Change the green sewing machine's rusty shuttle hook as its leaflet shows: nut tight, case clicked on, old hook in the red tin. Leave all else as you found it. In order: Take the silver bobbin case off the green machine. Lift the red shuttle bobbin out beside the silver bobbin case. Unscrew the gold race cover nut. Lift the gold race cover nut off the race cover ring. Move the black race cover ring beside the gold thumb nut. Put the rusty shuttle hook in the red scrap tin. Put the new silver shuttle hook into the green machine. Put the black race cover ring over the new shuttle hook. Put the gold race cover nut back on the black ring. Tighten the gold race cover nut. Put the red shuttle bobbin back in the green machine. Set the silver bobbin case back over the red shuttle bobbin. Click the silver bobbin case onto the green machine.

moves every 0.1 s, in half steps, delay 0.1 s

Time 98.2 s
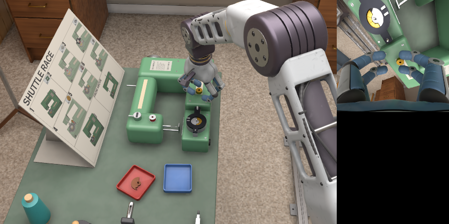C548 R514723472503600509404500529027t518478631i518521631m482521631r482479631e543610392

R487498520504388499500r500499500
R484498516504386499500
R488496514504386499500
R489498510504390501500
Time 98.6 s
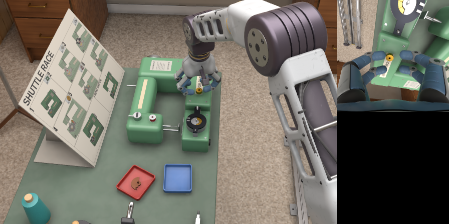C548 R510722475494599510414500450027t518478630i518522631m482522631r482478631e544611393

R491498507502392502500
R492498503502394502500
R494500503502400502500
R498498502503422504500
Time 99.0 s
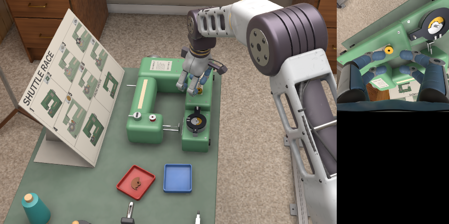C548 R509722476487599504472500404027t518478630i518522631m482522631r482478631e546613396

R500500500500448502500
R500498500500474500500
hold
R500500500
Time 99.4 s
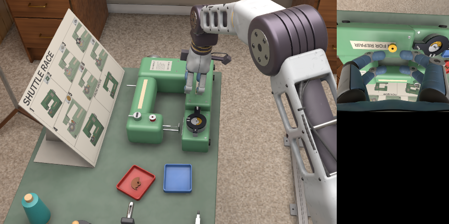C548 R509721476485599501496500400027t518478630i518522631m482522631r482478631e546614397

hold
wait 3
R500512500
R502524500
R502528500
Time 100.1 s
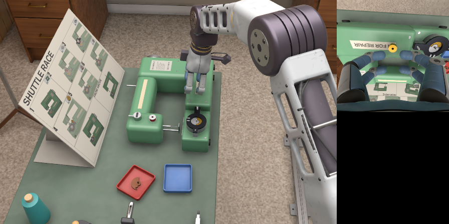C548 R509723476485599501496500400027t518478630i518522631m482522631r482478631e546615398

R502524500t500502500i500498500m500498500r500502500
R500520500t500505500i500495500m500495500r500505500
R500514502i500495500
R500508500t500499500i500499500m500499500r500501500
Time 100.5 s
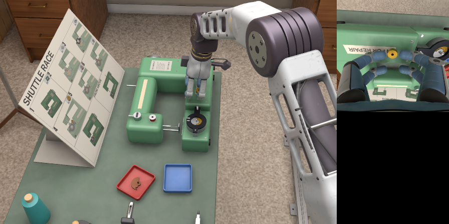C548 R509728476485599501496500400022t518481630i518519631m482519631r482481631e546617399

Rt500501499i500496498m500496498r500504498
R500500500t500505498i500492496m500492496r500508496
Rt500506498
Rt500506497i500491496m500491496r500509496
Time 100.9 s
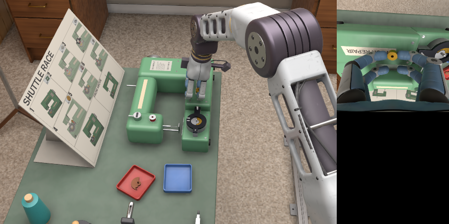C548 R509729476485599501496500400015t518484630i518515629m482513628r482486628e546617399

Rt500506496i500490495
Rt500508497i500488495m500494498r500506498
Rm500496499r500504499
Rt500508497i500487494m500496499r500504499
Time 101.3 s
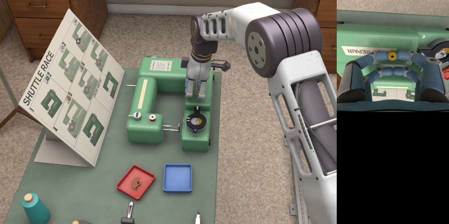C548 R509729476485599501496500400014t518485629i518514630m482506626r482493626e546617399

hold
hold
R500488500
R499476496
R497476480500498500500
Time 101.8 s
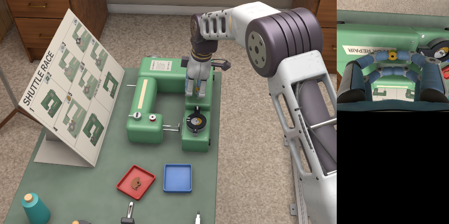C548 R509726476485599501496500400013t518485630i518514630m482506626r482493626e546616398

R494486458500494500500
R493494440500492500500
R494500430498492500500
R494502444498494500500
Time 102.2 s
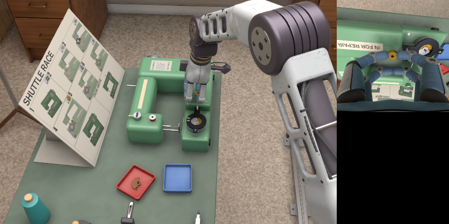C548 R508724465485599500501500400013t518485630i518514630m482506626r482493626e546609392

R495500464
R497500482500498500500
hold
hold
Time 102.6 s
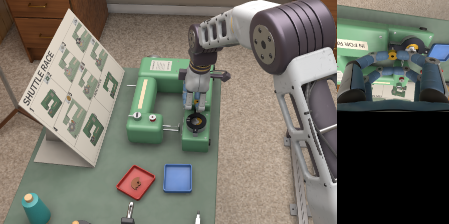C548 R507724460485599500502500400013t518485630i518514630m482506626r482493626e545606389

hold
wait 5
R500506500
R500510500
R500512500
